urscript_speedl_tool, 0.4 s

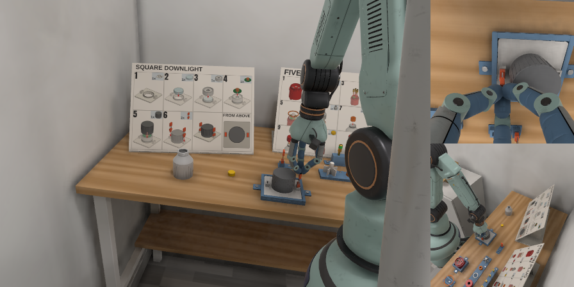R 253 419 741, 0 100 1, -81 0 59, 0, tips 0 -7 148, 7 4 148, -5 3 145. Base. Camera 497, 2 43 90, 100 -5 0

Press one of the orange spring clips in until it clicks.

speedl(in_tool([0.000, 0.000, 0.007, 0.00, 0.00, 0.00]), a=5)
rq_move(172)
set_thumb([0.000, 0.059, -0.049])
set_index([-0.069, -0.040, -0.079])
set_middle([0.067, -0.038, -0.073])
set_base([0.000, 0.000, 0.000])
